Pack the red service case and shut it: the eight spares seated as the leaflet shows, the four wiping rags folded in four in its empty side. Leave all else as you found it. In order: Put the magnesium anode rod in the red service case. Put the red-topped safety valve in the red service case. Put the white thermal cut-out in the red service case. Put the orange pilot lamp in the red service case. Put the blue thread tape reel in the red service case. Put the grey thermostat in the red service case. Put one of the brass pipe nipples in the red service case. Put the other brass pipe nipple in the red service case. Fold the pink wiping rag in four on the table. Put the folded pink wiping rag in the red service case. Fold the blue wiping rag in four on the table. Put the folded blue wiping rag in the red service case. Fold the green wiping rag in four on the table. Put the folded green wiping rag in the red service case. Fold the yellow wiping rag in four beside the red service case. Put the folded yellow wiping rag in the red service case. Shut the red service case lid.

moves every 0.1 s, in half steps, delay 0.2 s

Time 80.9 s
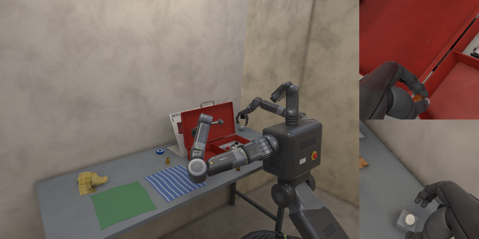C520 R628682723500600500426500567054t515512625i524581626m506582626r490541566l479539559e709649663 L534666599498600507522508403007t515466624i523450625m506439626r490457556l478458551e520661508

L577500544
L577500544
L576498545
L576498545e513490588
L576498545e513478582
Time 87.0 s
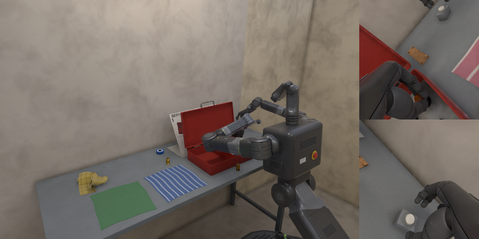C520 R628682723500600500426500567054t515512625i524581626m506582626r490541566l479539559e709649663 L603686650496600505527506404006t515466624i523451625m505439625r490457556l478458551e545659583

Lt500494498i500501499m500505498
Lt500501500i500501500m500501500
Li500499500m500499500
Lt500501500i500498500m500498500
Lt500502500i500497500m500498500
Lt500503500i500496500m500497500
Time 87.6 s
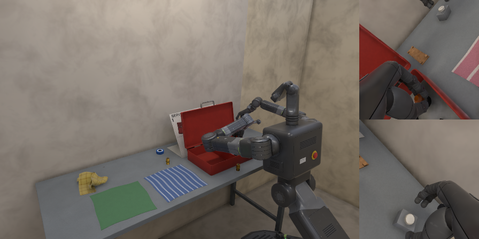C520 R628682723500600500426500567054t515512625i524581626m506582626r490541566l479539559e709649663 L603686650496600505527506404009t515468624i523451625m505438626r490457556l478458551e545659582

Lt500505500i500488501m500495500r500502503l500501503
Lt500503500i500487501r500503504
Li501490501m501499500r500502506l501502506
Lm501502500l500501504
Ll500500503
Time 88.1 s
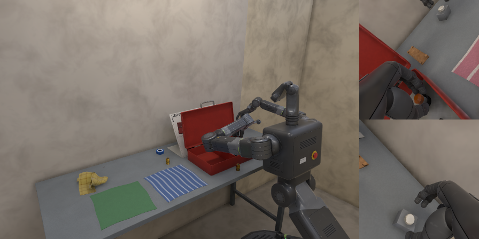C520 R628682723500600500426500567054t515512625i524581626m506582626r490541566l479539559e709649663 L603687650496600505527506404019t514472624i523442625m505433626r490458558l478459552e545659582

Lr500500502l500500502
Lr500500502
Lr500500502
Lr500500502l500500501
L501496498
L501484498l500501501
L499470496
